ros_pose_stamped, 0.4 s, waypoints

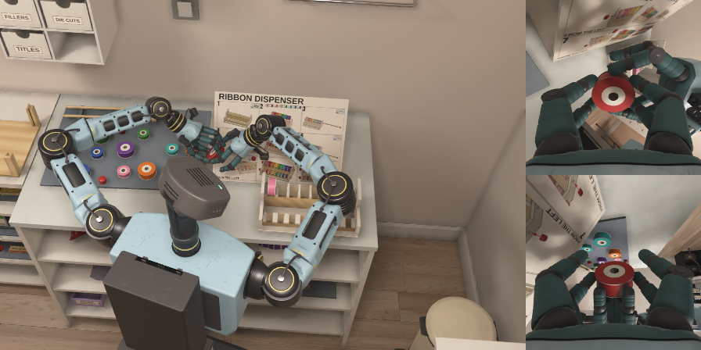R 495 101 159, -10 66 -75, -99 -14 0, 66, tips 19 -41 131, 19 41 131, -19 36 132, -19 -33 132. L 491 125 172, 10 -73 -67, 10 -66 74, 40, tips 19 28 130, 19 -28 131, -19 -30 131, -19 29 131. Base. Camera -611 -408 1544, 60 20 -77, 35 -94 2
right_pose: {position: {x: 0.4949, y: 0.1014, z: 0.1594}, orientation: {x: -0.705, y: 0.613, z: 0.270, w: 0.232}}
right_gripper: {position: 0.0663}
right_thumb: {thumb_x: 0.0186, thumb_y: -0.0414, thumb_z: 0.1310}
right_index: {index_x: 0.0186, index_y: 0.0411, index_z: 0.1310}
right_middle: {middle_x: -0.0186, middle_y: 0.0355, middle_z: 0.1318}
right_ring: {ring_x: -0.0186, ring_y: -0.0325, ring_z: 0.1317}
left_pose: {position: {x: 0.4909, y: 0.1254, z: 0.1721}, orientation: {x: 0.912, y: 0.066, z: 0.028, w: 0.405}}
left_gripper: {position: 0.0402}
left_thumb: {thumb_x: 0.0188, thumb_y: 0.0281, thumb_z: 0.1305}
left_index: {index_x: 0.0186, index_y: -0.0282, index_z: 0.1306}
left_middle: {middle_x: -0.0186, middle_y: -0.0296, middle_z: 0.1310}
left_ring: {ring_x: -0.0186, ring_y: 0.0294, ring_z: 0.1308}
base: {forward: 0.0000, left: 0.0000, turn_left: 0.000}

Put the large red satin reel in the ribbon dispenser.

right_pose: {position: {x: 0.4958, y: 0.1013, z: 0.1591}, orientation: {x: -0.706, y: 0.613, z: 0.270, w: 0.232}}
right_gripper: {position: 0.0667}
right_thumb: {thumb_x: 0.0186, thumb_y: -0.0420, thumb_z: 0.1309}
right_index: {index_x: 0.0186, index_y: 0.0411, index_z: 0.1309}
right_middle: {middle_x: -0.0186, middle_y: 0.0198, middle_z: 0.1296}
right_ring: {ring_x: -0.0186, ring_y: -0.0173, ring_z: 0.1289}
left_pose: {position: {x: 0.4907, y: 0.1252, z: 0.1722}, orientation: {x: 0.912, y: 0.065, z: 0.028, w: 0.405}}
left_gripper: {position: 0.0598}
left_thumb: {thumb_x: 0.0189, thumb_y: 0.0391, thumb_z: 0.1314}
left_index: {index_x: 0.0186, index_y: -0.0385, index_z: 0.1307}
left_middle: {middle_x: -0.0186, middle_y: -0.0399, middle_z: 0.1311}
left_ring: {ring_x: -0.0186, ring_y: 0.0377, ring_z: 0.1309}
base: {forward: 0.0000, left: -0.0001, turn_left: 0.000}
